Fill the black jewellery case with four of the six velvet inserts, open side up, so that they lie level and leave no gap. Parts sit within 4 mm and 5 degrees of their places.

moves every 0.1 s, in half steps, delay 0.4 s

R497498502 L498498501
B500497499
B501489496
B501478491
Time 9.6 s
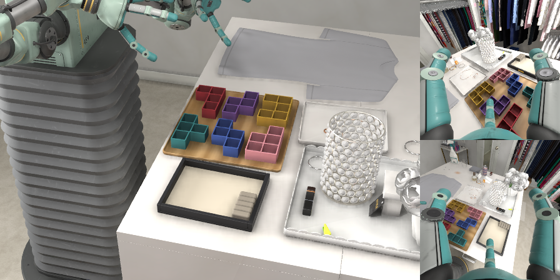C537 R480657566592539505491533406142t500418647i571541647m429541647e376649515 L517696652553516417424466445142t500582647i571459647m429459647e477737749

B502467487
L493496485 B502458484
B502450481
R496498493 B502443478
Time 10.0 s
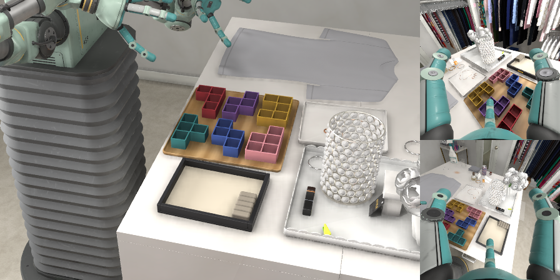C537 R479657564592539504490533406142t500418647i571541647m429541647e375649514 L517696649552516416424465446142t500582647i571459647m429459647e477737746

B503439476
B503438475
B503439476
B502441477
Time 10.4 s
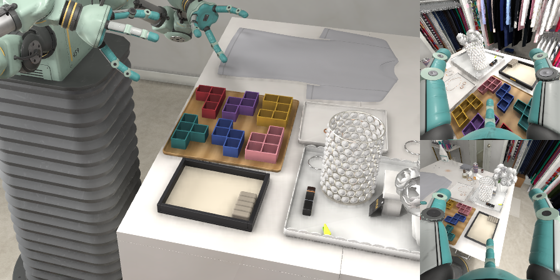C537 R470658540592539499485534407142t500418647i571541647m429541647e365650498 L513696624548516414421465450142t500582647i571459647m429459647e479737726

B502445479
B502452481
B502460484
B502470488
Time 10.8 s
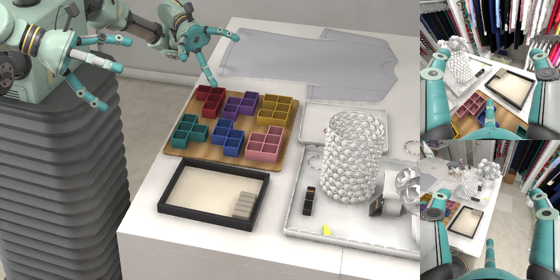C537 R457658510592539493479534408142t500418647i571541647m429541647e349649476 L505696590542516411418466455142t500582647i571459647m429459647e478737695

B501481493
B501492497
hold
hold
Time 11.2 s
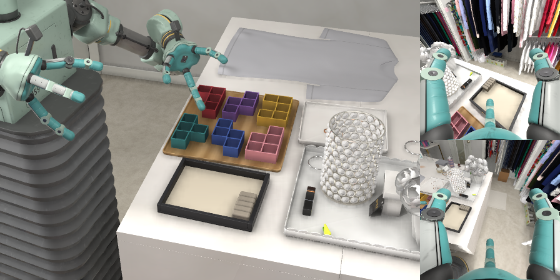C537 R445658487591539488474534410142t500418647i571541647m429541647e335648459 L497696565537516409415466459142t500582647i571459647m429459647e476737671

hold
hold
hold
hold
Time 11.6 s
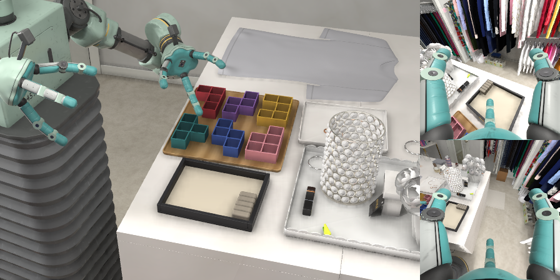C537 R443657485591539487473533410142t500418647i571541647m429541647e332647455 L497696562536516408415465460142t500582647i571459647m429459647e475737665

hold
hold
hold
Lt500492500i493504500m507504500
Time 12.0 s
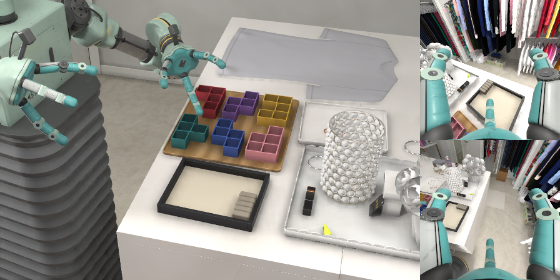C537 R443657485591539487473534410142t500418647i571541647m429541647e332649454 L496696562536516408415466460142t500582647i571459647m429459647e475737664

L498500504503500500500t500488500i489506500m511506500
L498502510510500502500t500489500i490506500m510506500
L499506517515500502500t500492500i491505500m509505500
L498512528524500506500t500494500i490506500m510506500
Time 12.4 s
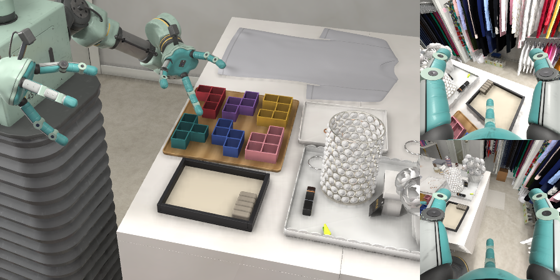C537 R443657485591539487473533410142t500418647i571541647m429541647e332649454 L496696562536516408415466460142t500582647i571459647m429459647e475737664

L499516535529500506500t500495500i490506500m510506500
L496520541536500508500t500494500i491505500m509505500
L493522543539502508500t500493500i490506500m510506500
L492524545539502508500t500492500i490506500m510506500
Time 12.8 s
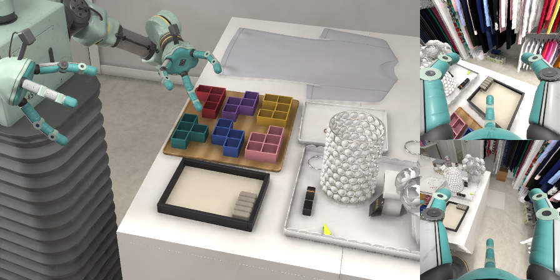C537 R443658484591539487473534410142t500418647i571541647m429541647e332649454 L496697563536522409415467458118t500567647i557467647m443467647e477734666

L493524546539502508500t500492500i490506500m510506500
L496526546539500511500t500491500i490506500m510506500
L497526545539500511500t500491500i489506500m511506500
L496528544539502511500t500492500i489506500m511506500
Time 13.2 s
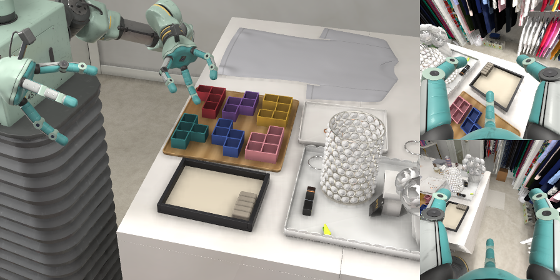C537 R443657485591539487473533410142t500418647i571541647m429541647e332649454 L496701570534542416417473452093t500559647i545474647m455474647e481723672

L496530544539502511500t500489500i489506500m511506500
L494532545539502511500t500488500i489506500m511506500
L496532546539502511500t500487500i493504500m507504500
L496534546539504511500t500487499i495503499m505503499
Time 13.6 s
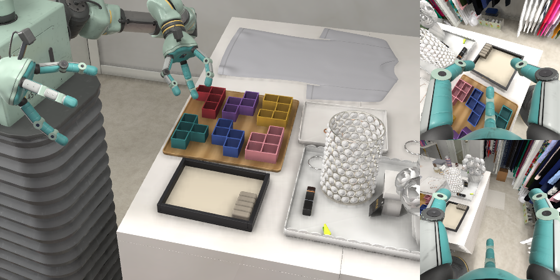C537 R443657485591539487473533410142t500418647i571541647m429541647e332649454 L495707578531562428418479447067t500548647i533481647m467481647e483712677

L496538546540504512500t500487499i496502499m504502499
L497542548540504512500t500496499i494504498m506504498
L496544546539504514500t500490496i482510492m518510492
L496546546538504512500t500498500i500501500m500501500
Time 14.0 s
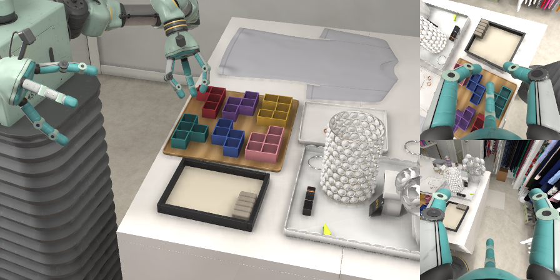C537 R443657485591539487473533410142t500418647i571541647m429541647e332649454 L494713586525579444418487444040t500534647i522487647m478487647e485703679

L496548546535504512500t500490497i491505495m509505495
L496550546533504511500t500502502i509495504m491495504
L496554544531504510500t500499500i499500500m501500500
L496556541529504512500t500503503i508495504m492495504
